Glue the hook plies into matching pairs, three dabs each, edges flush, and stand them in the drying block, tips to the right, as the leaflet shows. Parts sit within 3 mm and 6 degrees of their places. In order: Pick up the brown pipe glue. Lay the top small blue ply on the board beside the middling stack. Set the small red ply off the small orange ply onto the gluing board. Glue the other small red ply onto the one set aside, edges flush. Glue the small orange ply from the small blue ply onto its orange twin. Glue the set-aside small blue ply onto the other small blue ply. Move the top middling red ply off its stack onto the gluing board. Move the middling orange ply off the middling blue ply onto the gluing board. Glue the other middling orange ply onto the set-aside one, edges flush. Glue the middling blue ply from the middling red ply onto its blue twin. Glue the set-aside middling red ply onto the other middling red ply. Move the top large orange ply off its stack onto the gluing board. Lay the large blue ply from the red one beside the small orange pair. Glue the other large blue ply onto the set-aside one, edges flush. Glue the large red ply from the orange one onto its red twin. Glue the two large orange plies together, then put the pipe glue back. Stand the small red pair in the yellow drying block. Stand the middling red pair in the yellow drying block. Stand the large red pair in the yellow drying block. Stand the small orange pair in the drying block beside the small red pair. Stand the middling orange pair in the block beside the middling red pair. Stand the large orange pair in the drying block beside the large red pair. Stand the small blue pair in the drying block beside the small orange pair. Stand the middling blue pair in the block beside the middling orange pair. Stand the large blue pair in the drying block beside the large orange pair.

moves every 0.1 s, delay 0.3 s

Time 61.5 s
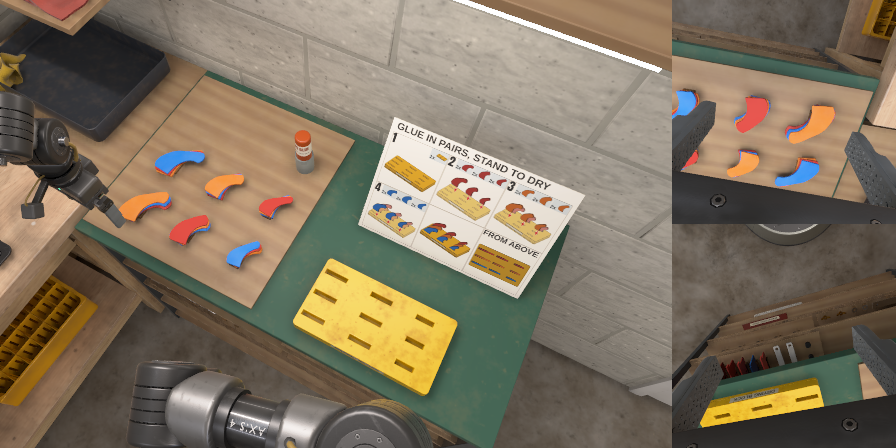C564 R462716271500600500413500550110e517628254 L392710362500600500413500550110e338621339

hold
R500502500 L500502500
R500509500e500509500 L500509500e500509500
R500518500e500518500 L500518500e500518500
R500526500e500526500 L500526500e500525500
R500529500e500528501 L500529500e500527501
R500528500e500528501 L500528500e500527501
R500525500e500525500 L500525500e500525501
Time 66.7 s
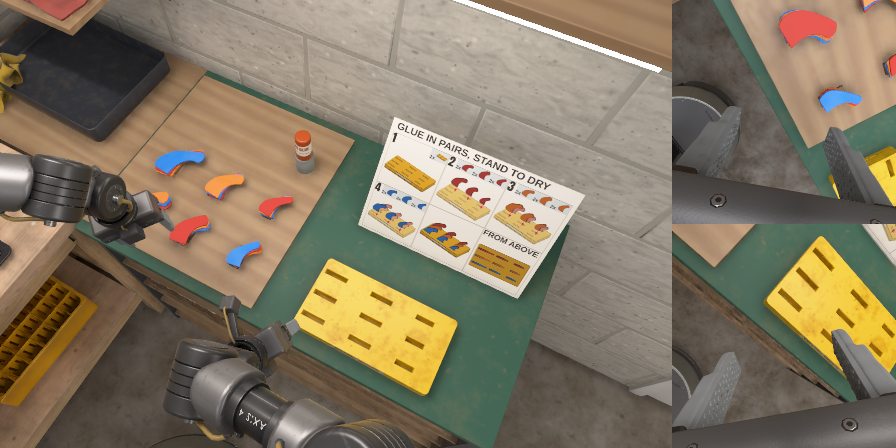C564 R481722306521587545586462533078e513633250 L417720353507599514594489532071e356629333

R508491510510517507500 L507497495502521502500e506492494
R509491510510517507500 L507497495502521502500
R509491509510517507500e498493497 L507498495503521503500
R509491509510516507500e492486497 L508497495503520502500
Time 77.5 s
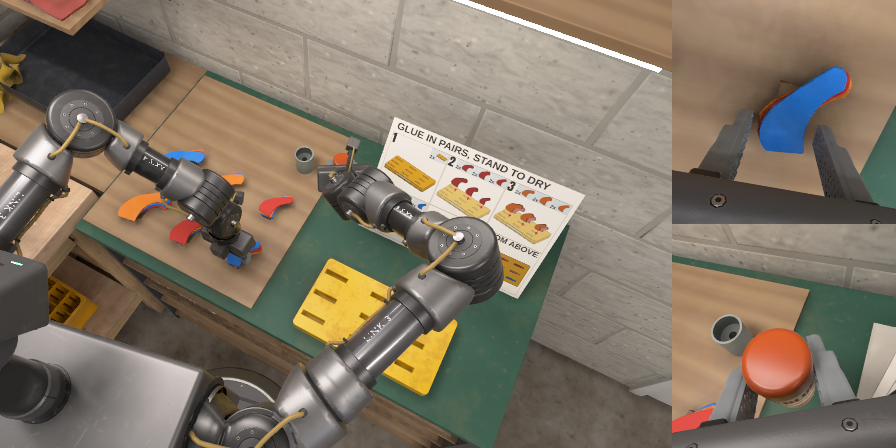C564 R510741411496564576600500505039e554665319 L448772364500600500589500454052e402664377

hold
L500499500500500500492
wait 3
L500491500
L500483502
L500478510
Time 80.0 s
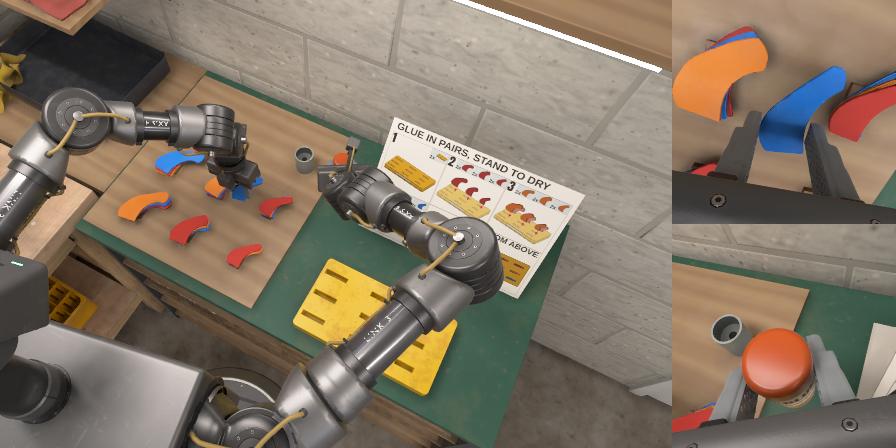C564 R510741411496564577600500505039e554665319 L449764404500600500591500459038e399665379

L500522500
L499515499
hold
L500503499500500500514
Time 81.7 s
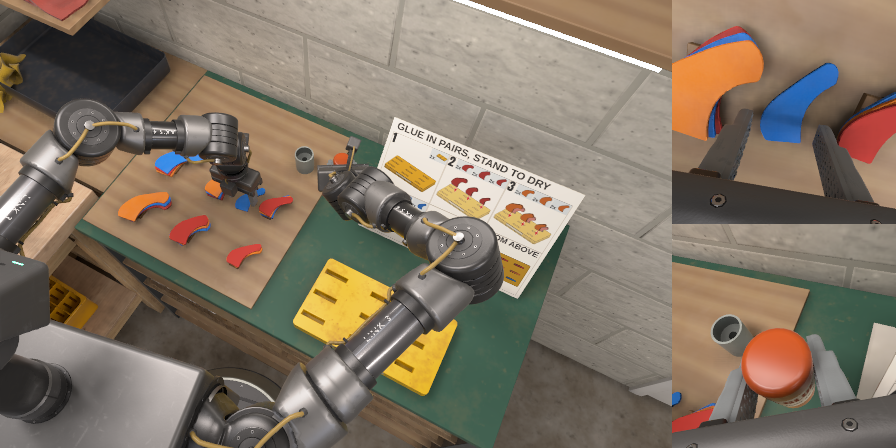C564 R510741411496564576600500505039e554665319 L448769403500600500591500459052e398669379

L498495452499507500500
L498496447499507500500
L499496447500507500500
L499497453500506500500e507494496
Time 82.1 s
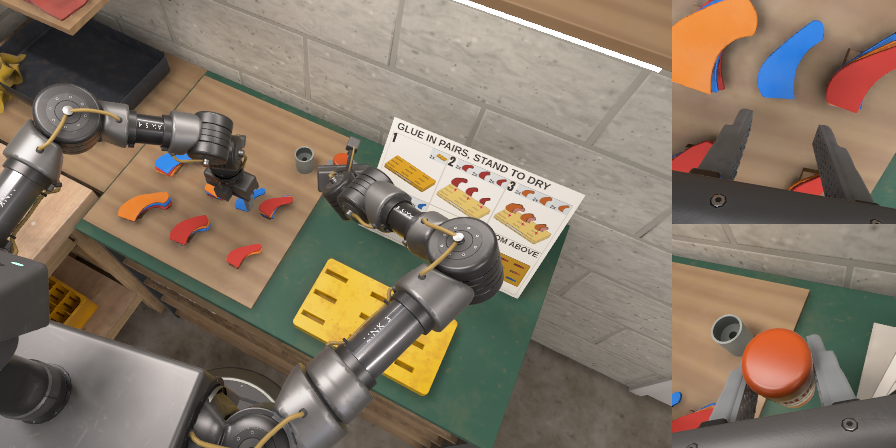C564 R510741411496564576600500505039e554665319 L448763391500600501589500454052e394664380

L499498461499505500500
L499498472499504500500
L499499481
L499500491
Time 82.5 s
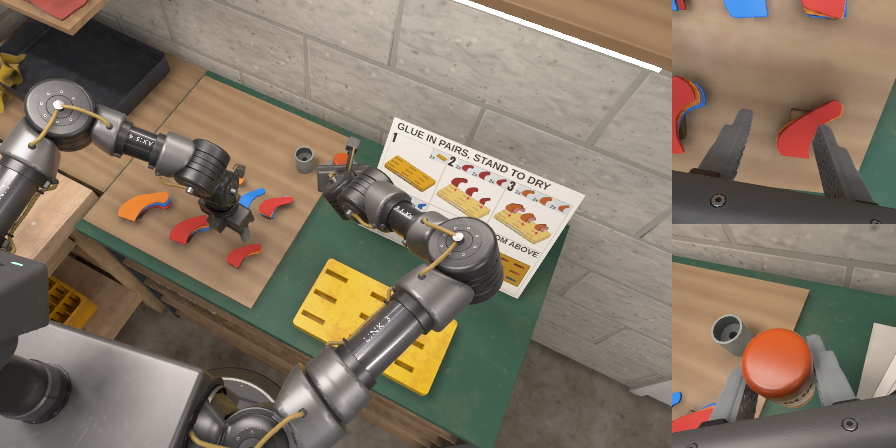C564 R510741411496564577600500505039e554665319 L448761371500600501584500446052e395661379

hold
L500500499
hold
hold
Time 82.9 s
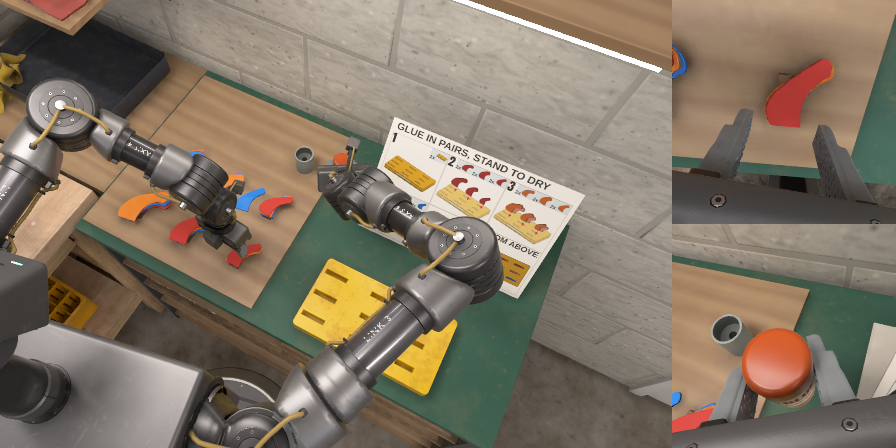C564 R510741411496564576600500505039e554665319 L448761365500600500583500444052e396661379

L500508500
L501518500
L501526500
L500526500
L500521500
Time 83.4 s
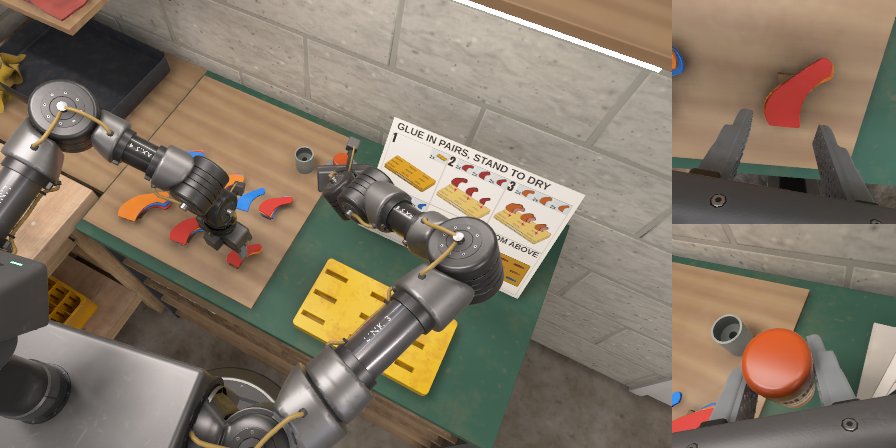C564 R510741411496564577600500505039e554665319 L448765365500600500583500444052e397664379

L500514499
L500507499
hold
hold
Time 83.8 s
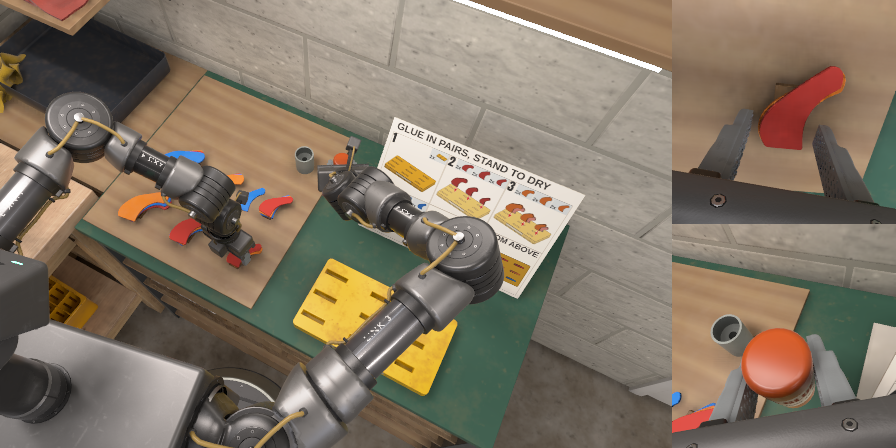C564 R510741411496564576600500505039e554665319 L448773365500600500583500444052e399670379

L500499500500500500481
hold
hold
hold
hold
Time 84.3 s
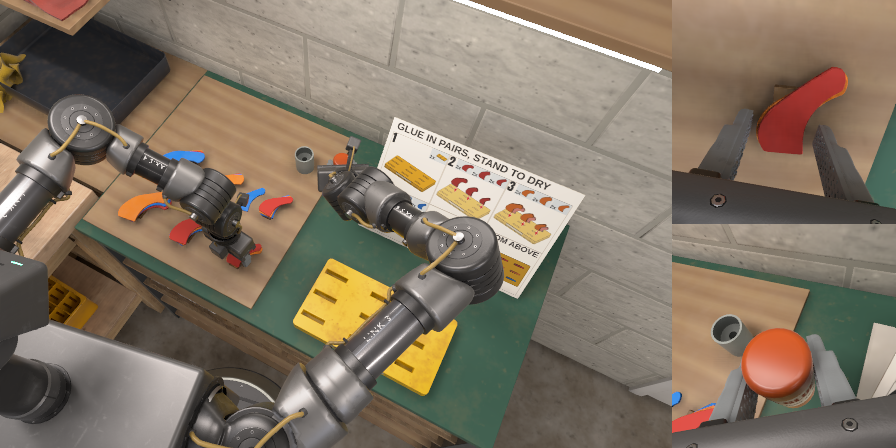C564 R510741411496564576600500505039e554665319 L448773365500600500583500444048e399671379

hold
L500492500500500500493
L499483501
L498476506500501500500
L495476512500503500504
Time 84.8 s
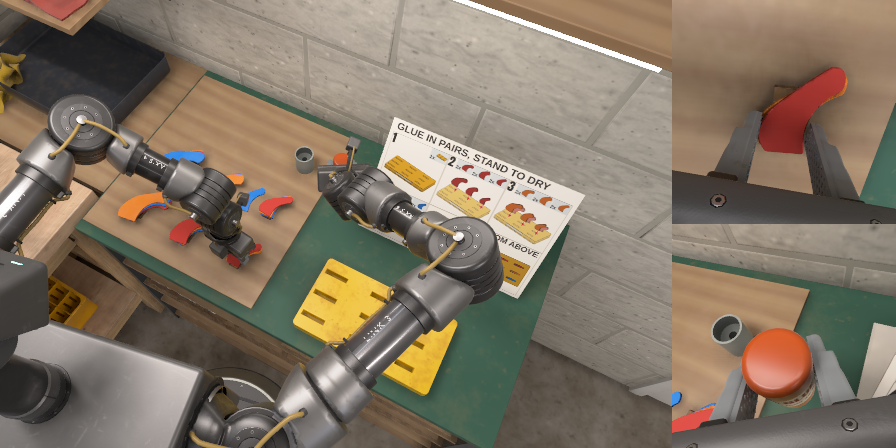C564 R510741411496564576600500505039e554665319 L448773365500600500583500444038e399670379

L492483523500506500500e488482503
L489491533500508500500
L487498537500509500500
L488500535500508500500
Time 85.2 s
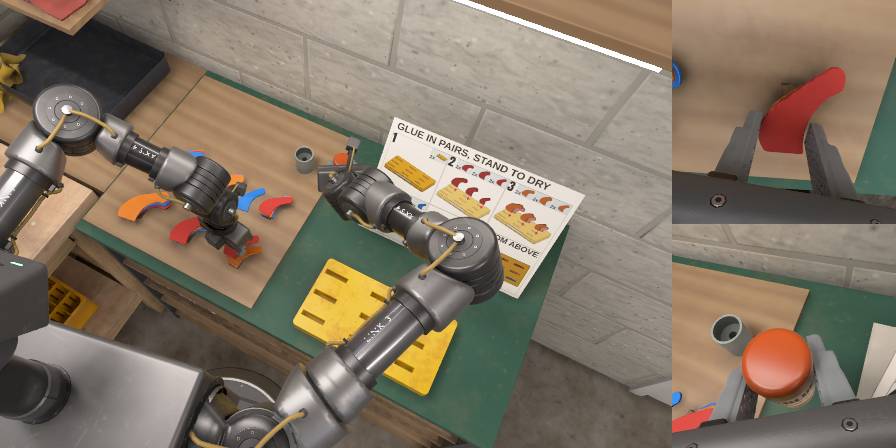C564 R510741411496564577600500505039e554665319 L447764369500600500580500441038e395663380

L491500526500507500500
L494499516501504500500
L497499507501502500500
hold
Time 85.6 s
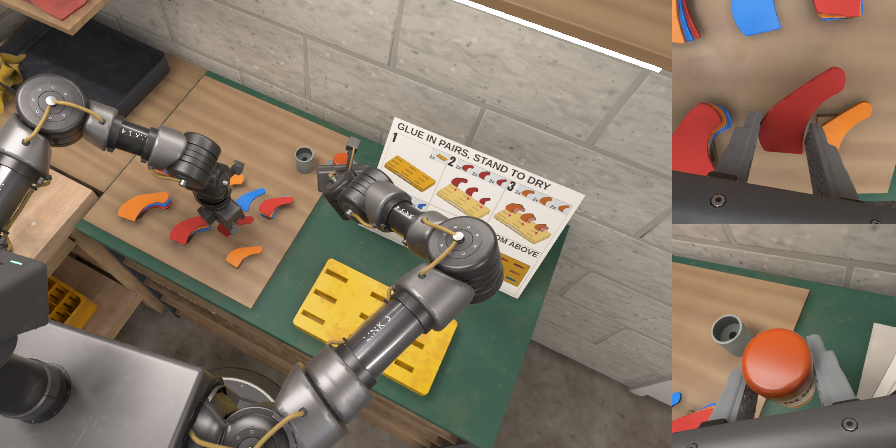C564 R510741411496564576600500505039e554665319 L442764382500600500573500432038e390662382

hold
L500500500
hold
L500505500
L500514500
L500522500
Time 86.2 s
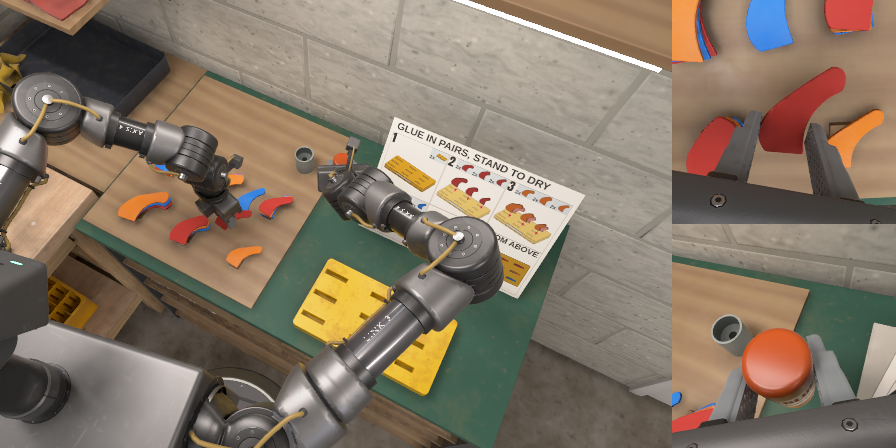C564 R510741411496564576600500505039e554665319 L441763384500600500572500431038e389661382

L500527500500501500500
L500525500
L500519500
L500511499
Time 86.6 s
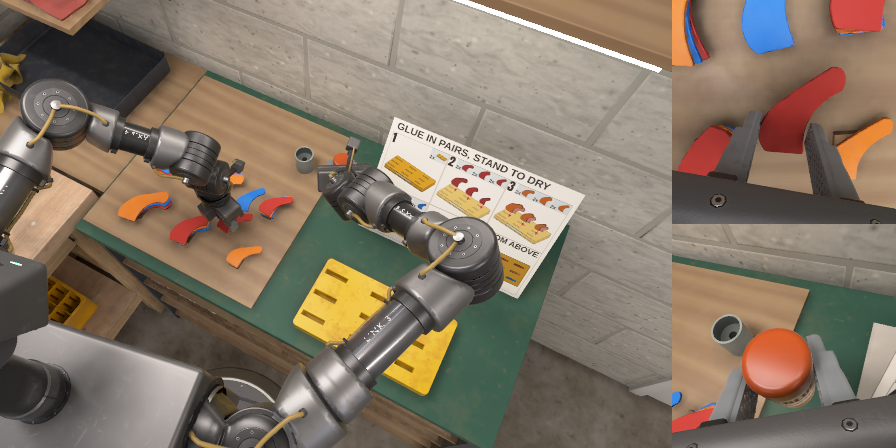C564 R510741411496564576600500505039e554665319 L441771384500600500572500430038e390667382

hold
L499501499500500500514
hold
hold
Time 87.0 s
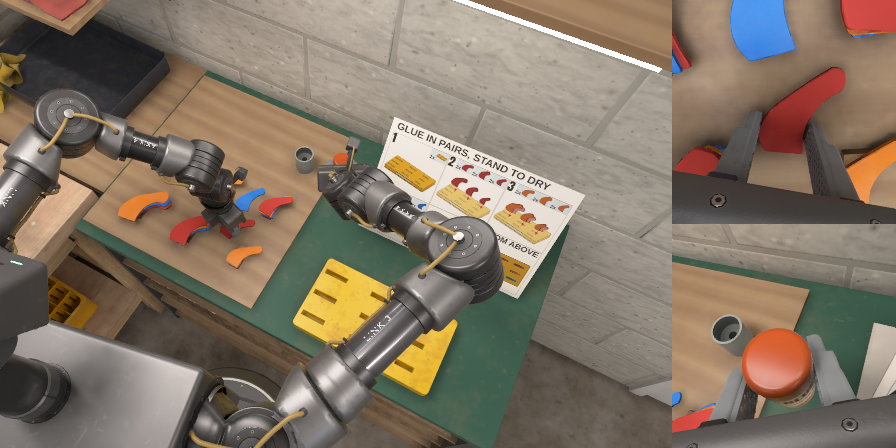C564 R510741411496564576600500505039e554665319 L442776384500600500572500430038e391671382

L500499500
hold
hold
hold
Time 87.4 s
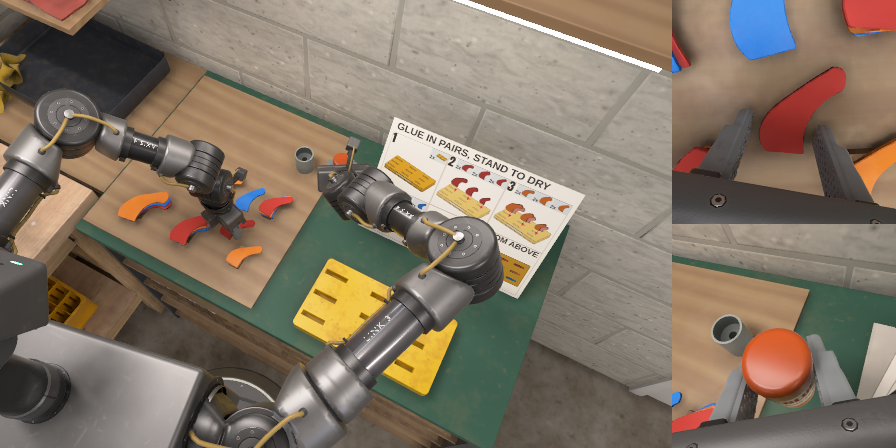C564 R510741411496564576600500505039e554665319 L441776384500600500572500430052e391671382

hold
L500493500
L500484500
L502474501
L505469503
L513473508500499500500
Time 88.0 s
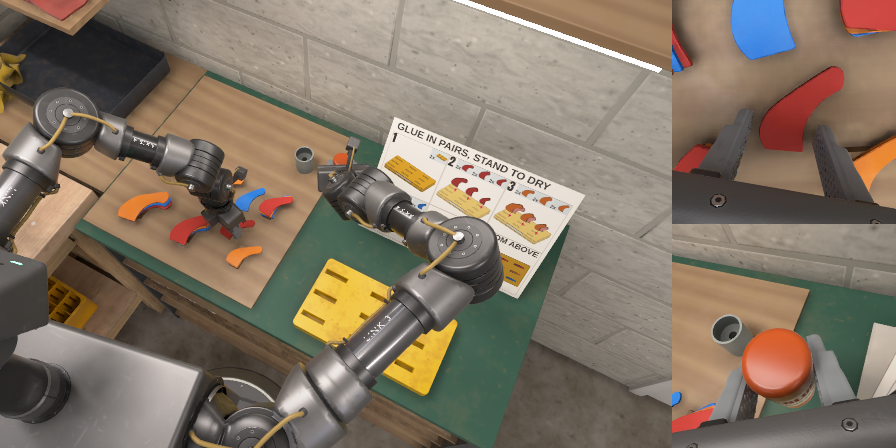C564 R510741411496564576600500505039e554665319 L442774384500600500571500430052e391669382

L523481513500498500500
L534488519499498500500
L541491523500497500500
L539494523
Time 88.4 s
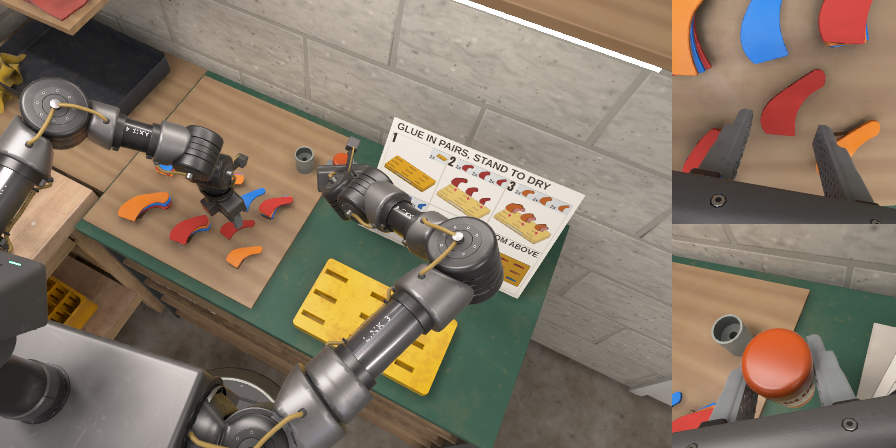C564 R510741411496564577600500505039e554665319 L446763387500600500572500431052e393663381

L534496519501498500500
L524497514
L515498509500499500500
L507499505
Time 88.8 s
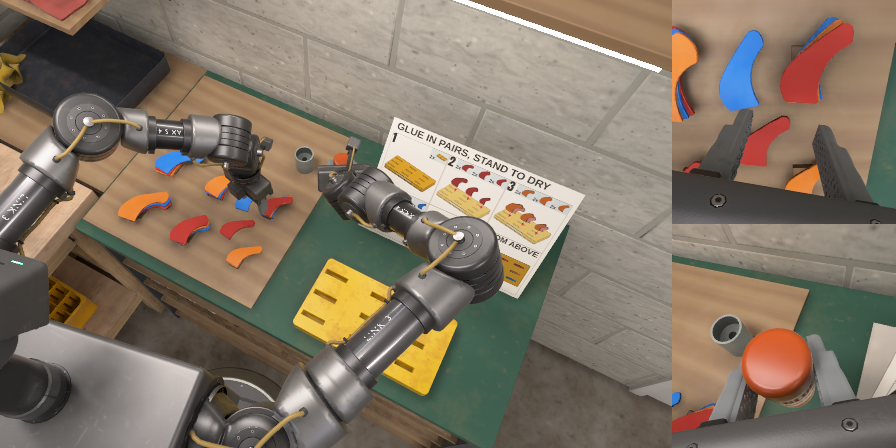C564 R510741411496564576600500505039e554665319 L461761396500600500575500433052e408666373

hold
hold
hold
L499508500
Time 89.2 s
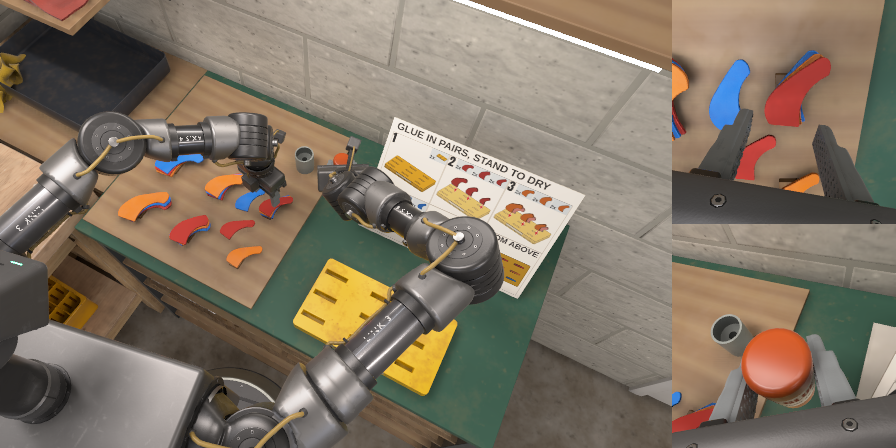C564 R510741411496564576600500505039e554665319 L465760399500600500575500434052e414668370

L500517500
L500525500e503524499
L500526500e503526499
L500522500
L500514500
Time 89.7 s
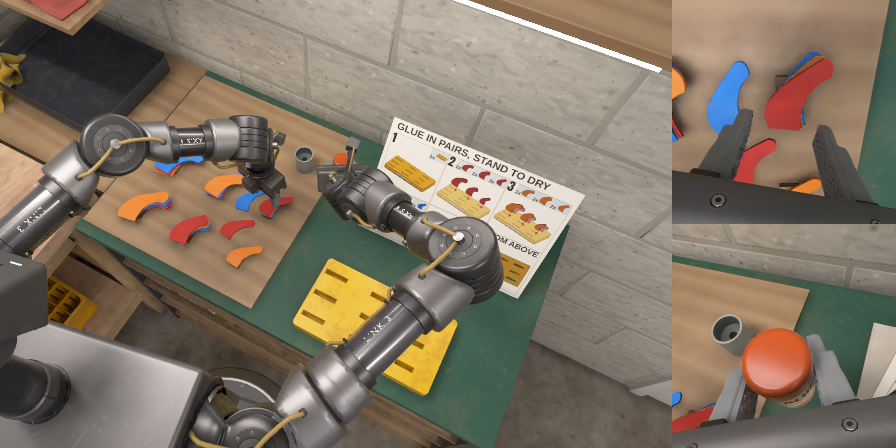C564 R510741411496564577600500505039e554665319 L465764399500600500575500434052e415672370

hold
L499502499
hold
L500500500
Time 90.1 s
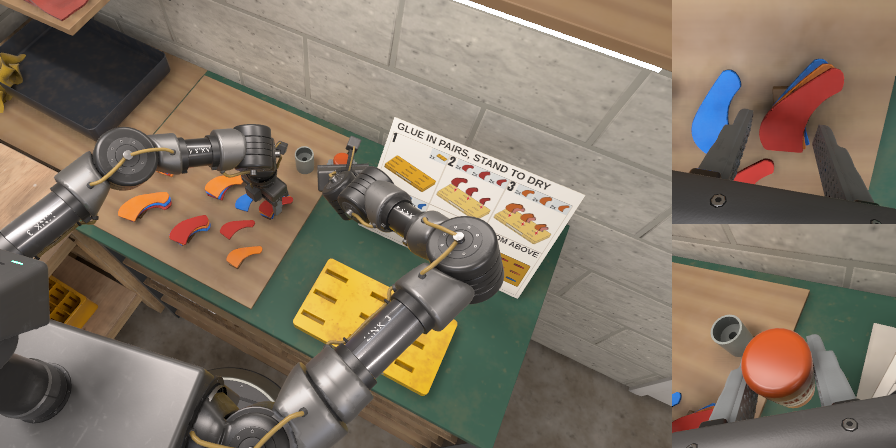C564 R510741411496564576600500505039e554665319 L465772399500600500575500434052e416678369

hold
L500500500500500500481
hold
hold
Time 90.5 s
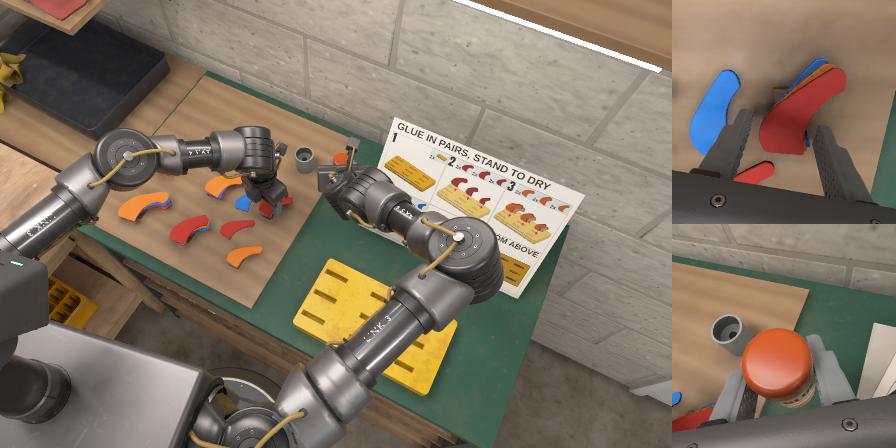C564 R510741411496564576600500505039e554665319 L465772399500600500575500434052e416679369

hold
hold
L500499500501500500493
L500499500501500500504
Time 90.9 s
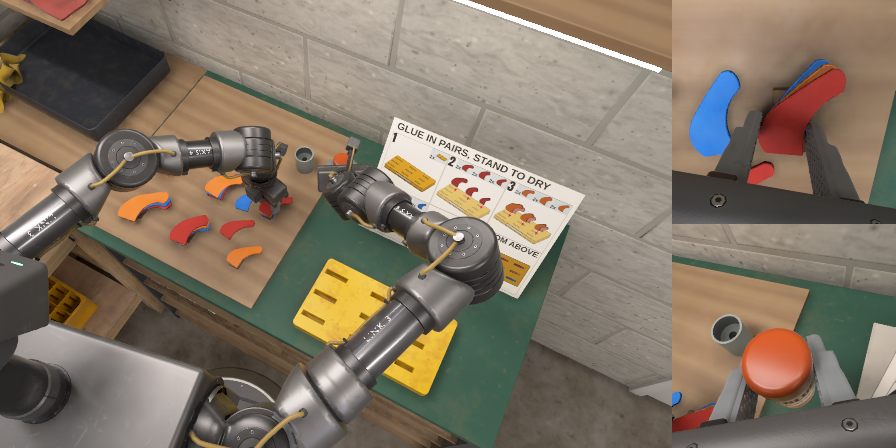C564 R510741411496564576600500505039e554665319 L465772399500600500575500434038e416679369

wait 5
L499492500
L498484500
L495478503500501500500
R498499499 L490479506499503500500
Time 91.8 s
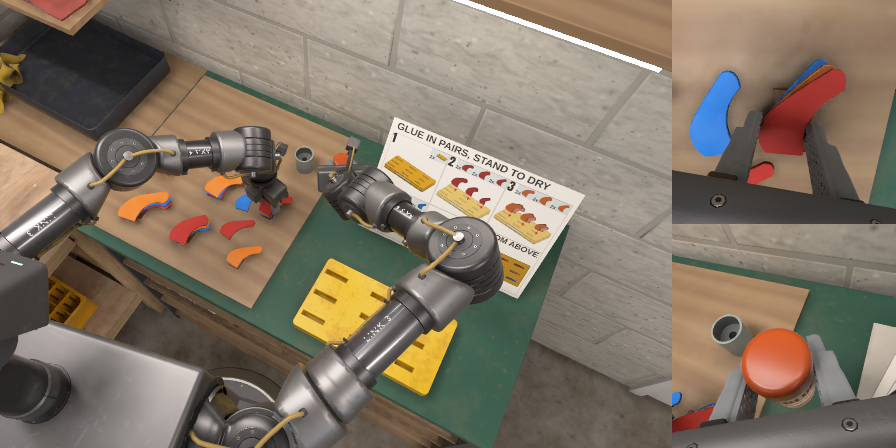C564 R510741411496564576600500505039e554665319 L465772399500600501575501434038e415678369

R491500497500499500500 L480486511499507500500
R481500494 L471493517500510500500
R466501490500499500500 L462498523500513500500
R454501487500498500500 L457499527500515500500
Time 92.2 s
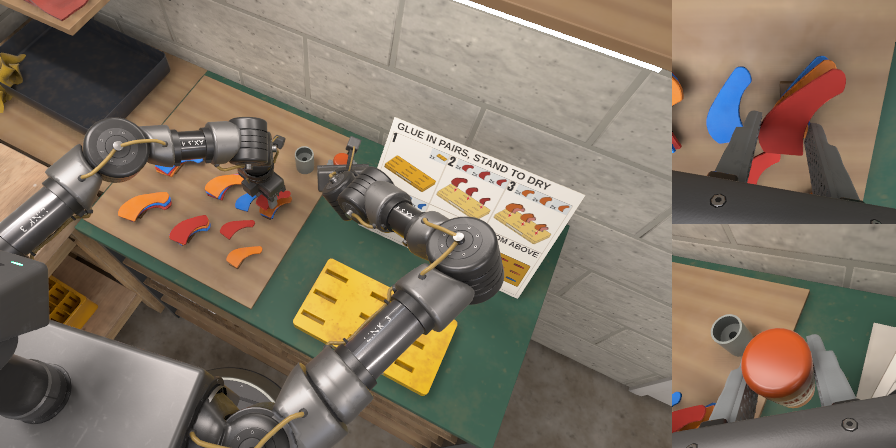C564 R510741411496564577600500505039e554665320 L463764400500600500573500432038e411671372

R446502484e475496524 L456500527499515500500
R444501483500498500500e468496530 L460500524500514500500
R443501482500498500500e462494531 L467499520500512500500e474498512
R443502482500498500500e457495532 L473499517500510500500
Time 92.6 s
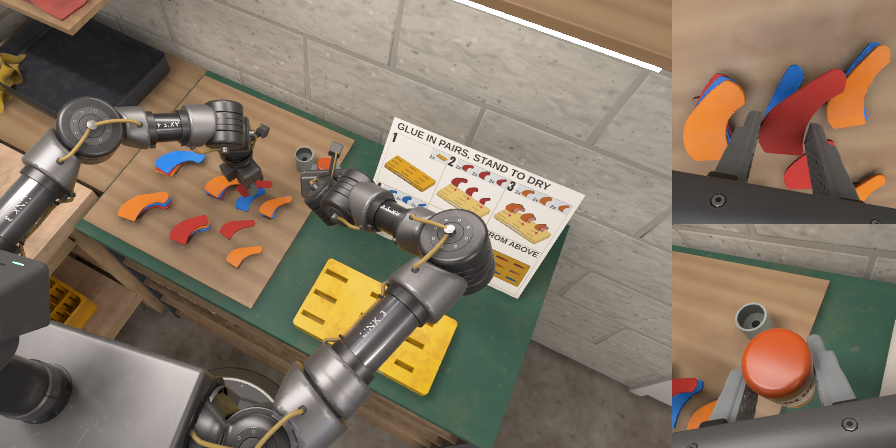C564 R496742406494564576600500508039e548665326 L448763410500600500559500420038e398668379

R443502483500498500500e451495532 L481500512500507500500
R443502483500498500500 L487500508500504500500
R444501483500498499500 L494500503500502500500
R444502482
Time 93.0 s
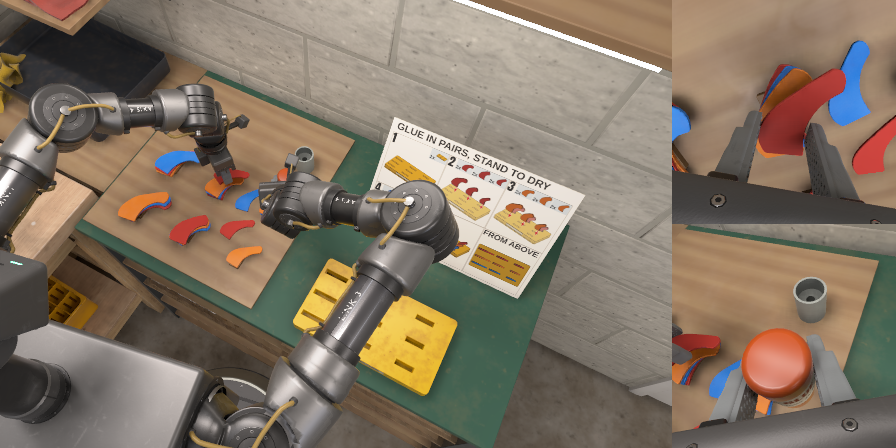C564 R473743399492564576599500510039e531663338 L435764417500600500546500411038e389667383

R449502484500499500500
R455501486500499500500e444495514 L500499499
R468501490500499500500
R479500493
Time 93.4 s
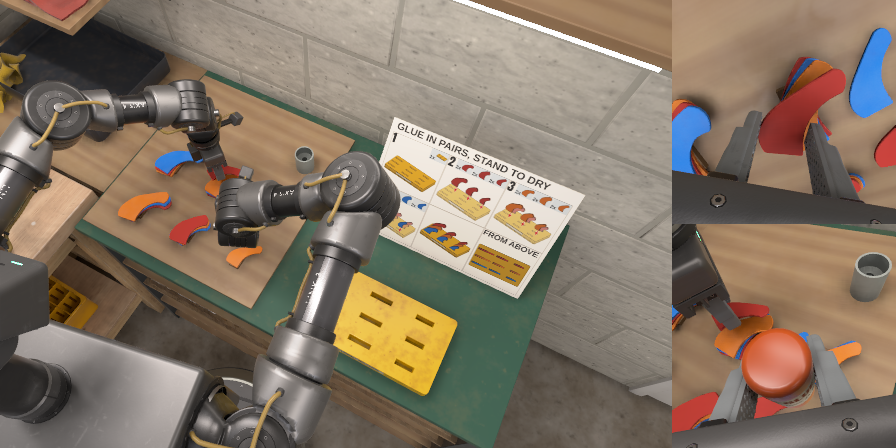C564 R451744392490564576599500513039e507662348 L433764419500600500543500410038e388667383

R490501496
hold
hold
hold
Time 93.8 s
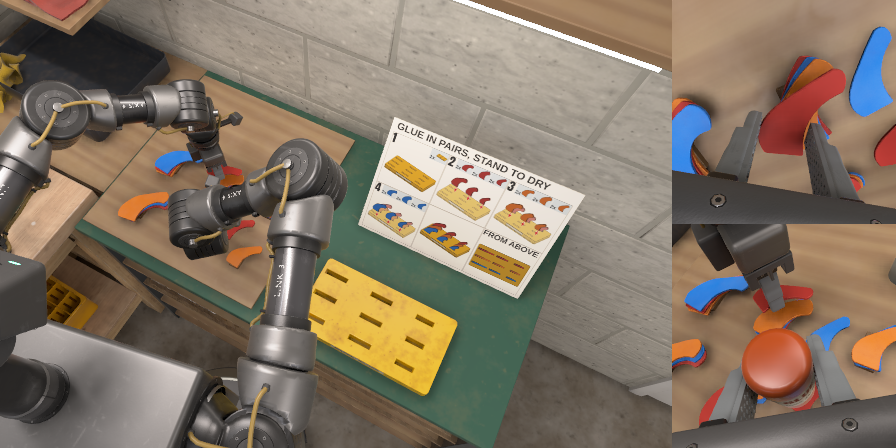C564 R439744388489564576599500514039e494661351 L432763418500600500544500410038e388667383

R500499500
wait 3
R500499500
hold
hold
R500512499
R500524499
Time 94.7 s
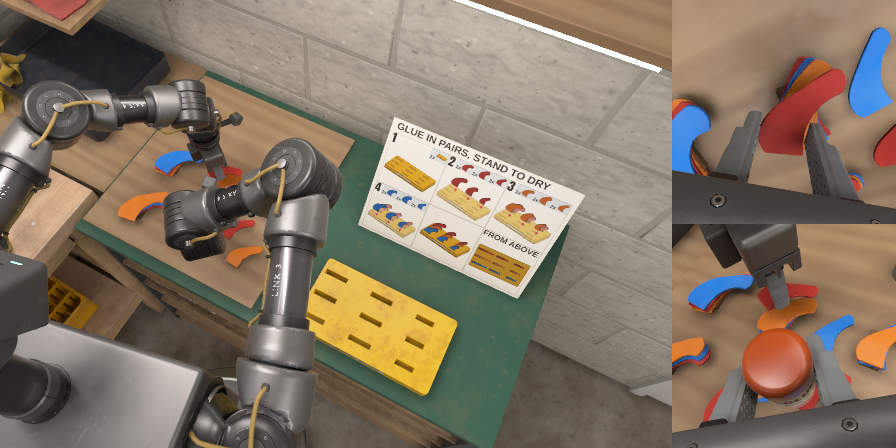C564 R439744388489564576599500514039e494661351 L433763418500600500544500410038e388667383

R500529499
R501524500
R501515499
R500504499500499500500
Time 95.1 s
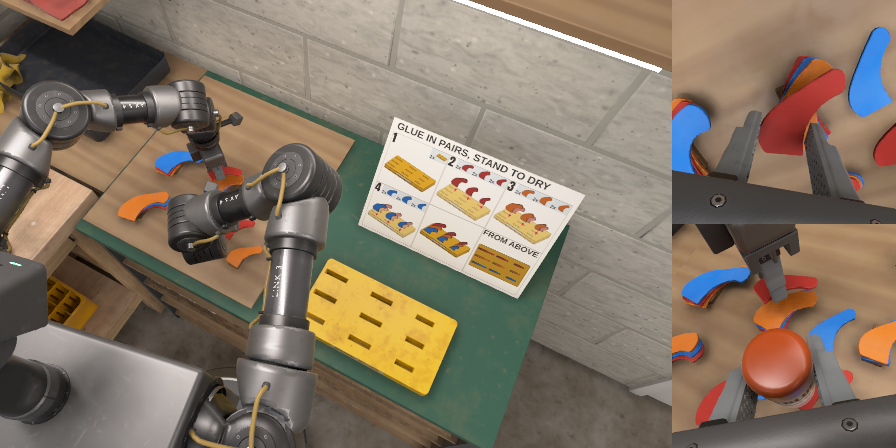C564 R439751388489564576599500514039e494668352 L433763418500600500544500410038e388667383

R500493500
R502487502
R508489507
R513496511
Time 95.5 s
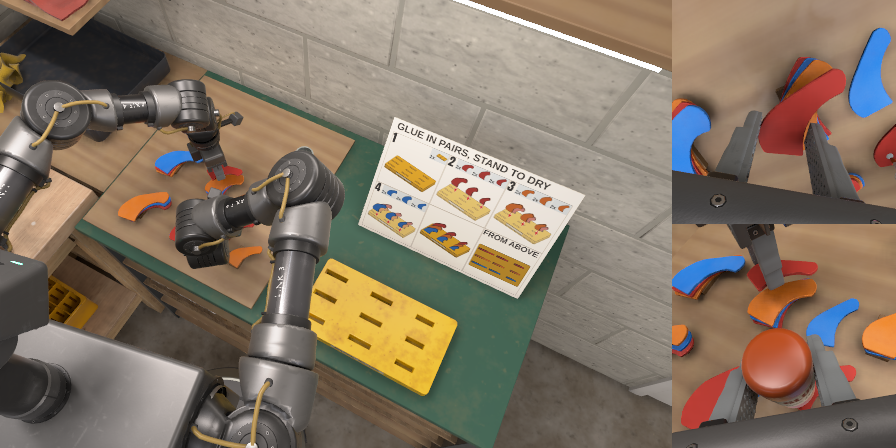C564 R439754388489564576599500515039e495671352 L433763418500600500544500410038e388667383

R511506509
R506512503
R501510500
R500502500e499499500
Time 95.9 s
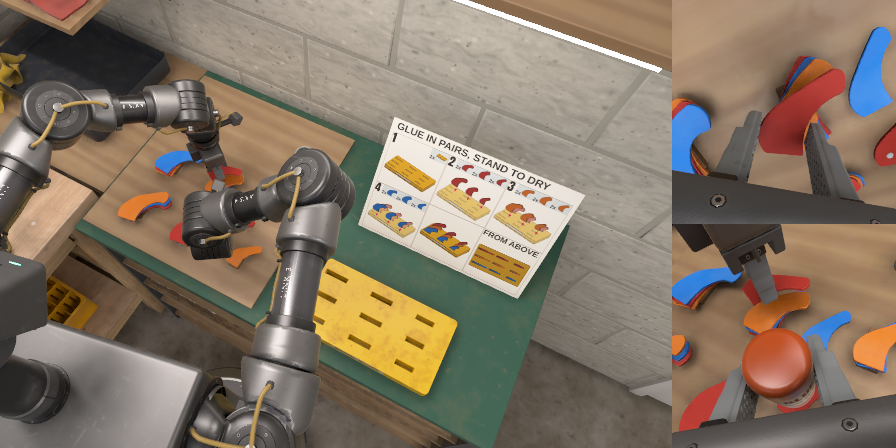C564 R443753392489564576599500515039e501669351 L433763418500600500544500410038e388667383

R501493500
R504486500
R512488502
R519497504
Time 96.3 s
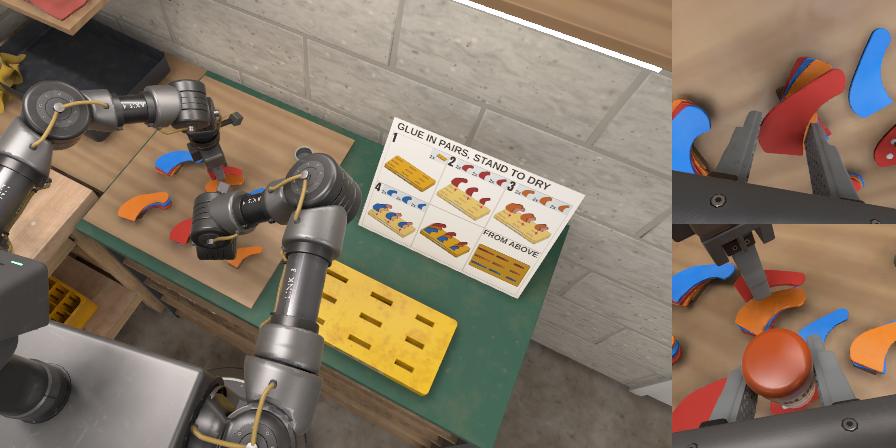C564 R443754392489564576599500515039e502670351 L432764418500600500544500410038e388667383

R517507504
R509513502
R502510500
R499503499
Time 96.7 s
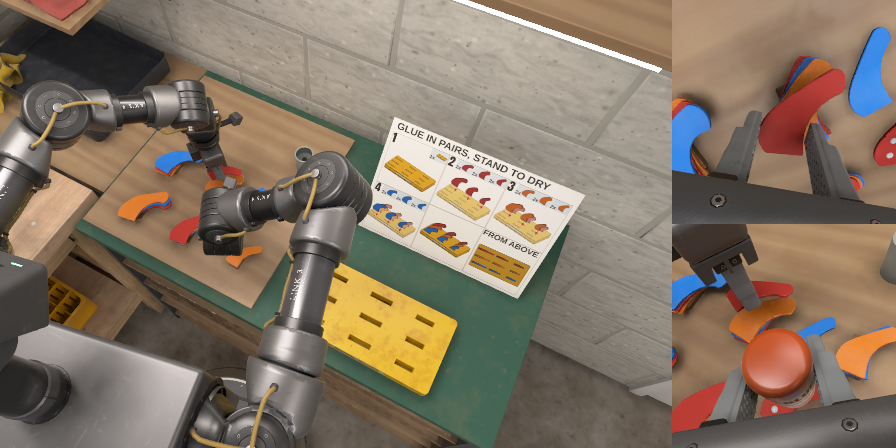C564 R449752393489564576599500515039e508669349 L433763418500600500544500410038e388667383

R499493499
R500485499
R501477496
R502474493
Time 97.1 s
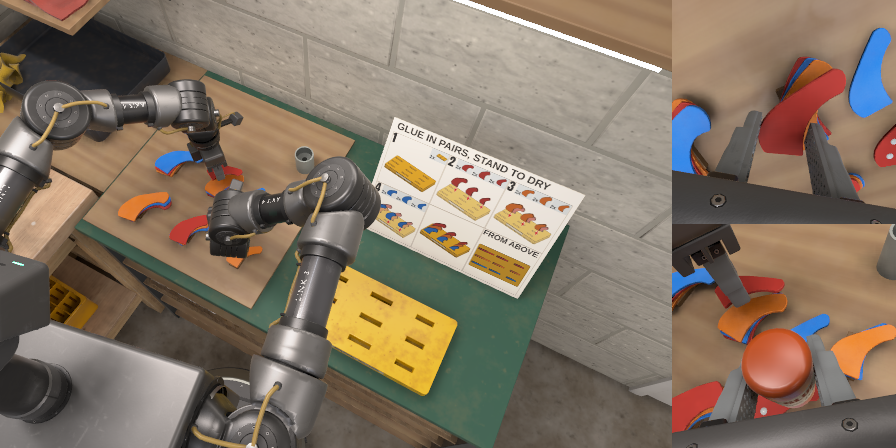C564 R449754393489564576599500515039e509671349 L432763418500600500544500410038e388667383

R502478491
R501485492
R501493494
hold
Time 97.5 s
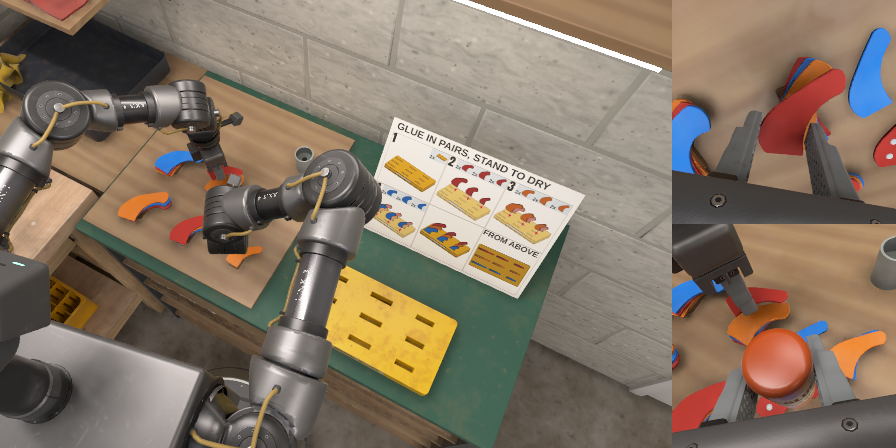C564 R450745391488564576599500515039e509663348 L433763418500600500544500410038e388667383

R500500500
hold
hold
hold
